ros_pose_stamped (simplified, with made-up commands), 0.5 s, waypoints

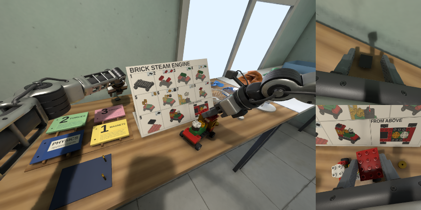R 484 -156 865, 45 43 -79, 69 -72 0, 47. L 709 353 797, 48 44 -76, 67 -74 0, 56. Base. Camera 128 10 1132, 82 9 -57, 11 -99 0
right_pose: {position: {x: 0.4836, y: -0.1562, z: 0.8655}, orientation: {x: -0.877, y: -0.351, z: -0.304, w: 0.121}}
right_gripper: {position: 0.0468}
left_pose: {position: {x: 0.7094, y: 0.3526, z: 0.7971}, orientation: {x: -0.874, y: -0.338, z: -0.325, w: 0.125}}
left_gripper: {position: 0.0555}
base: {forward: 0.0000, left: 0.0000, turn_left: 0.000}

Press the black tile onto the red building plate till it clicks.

right_pose: {position: {x: 0.4808, y: -0.1537, z: 0.8608}, orientation: {x: -0.879, y: -0.352, z: -0.298, w: 0.124}}
right_gripper: {position: 0.0355}
left_pose: {position: {x: 0.7080, y: 0.3512, z: 0.7672}, orientation: {x: -0.875, y: -0.337, z: -0.325, w: 0.125}}
